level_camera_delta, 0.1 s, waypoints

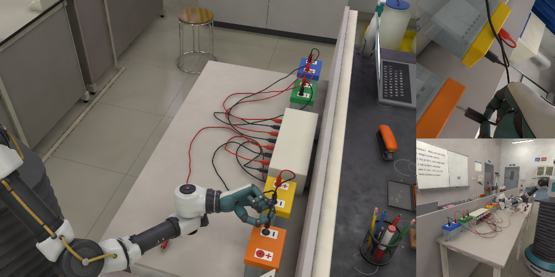R 163 840 619, 72 0 -69, 69 -11 72, 0, tips 17 36 106, 19 54 107, 6 45 63, -10 42 56, -22 41 51. Base. Camera 1019, 0 67 74, 100 0 0

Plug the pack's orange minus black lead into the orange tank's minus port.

R500510502500500501500t501504498i501496498m500500500r500500500l501499501 B500500500
